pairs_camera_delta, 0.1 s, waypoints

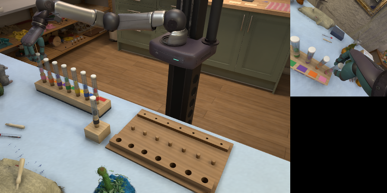R -482 -171 1075, 0 83 56, -51 49 -71, 12, tips 15 31 124, 25 57 126, 6 58 125, -10 43 56, -22 42 51. Base. Camera 666, 1 -81 -58

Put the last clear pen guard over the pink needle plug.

position x=+0 y=+7 z=+5 grip=-12 thumb thumb_x=+3 thumb_y=+18 thumb_z=-6 index index_x=-3 index_y=-10 index_z=-4 middle middle_x=-1 middle_y=-8 middle_z=-4 ring ring_x=+0 ring_y=-1 ring_z=+0 little little_x=+0 little_y=+0 little_z=+0 | base forward=+0 left=+0 turn_left=+0.0
